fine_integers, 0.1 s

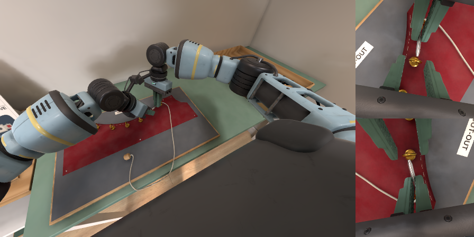R 593 -129 45, -13 23 -97, 88 47 -1, 5. L 568 -79 47, 23 -50 -83, -90 -43 0, 32. Base. Camera 208 -34 447, 53 -28 -80, -46 -89 0
59276,-12921,4496,-14936,-24937,-1886,528,56833,-7881,4741,23190,-14693,6957,3228,0,0,0

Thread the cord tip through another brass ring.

58757,-12284,4010,-15624,-25090,-1621,28,56592,-7287,3941,22955,-14969,6886,3228,1,13,0
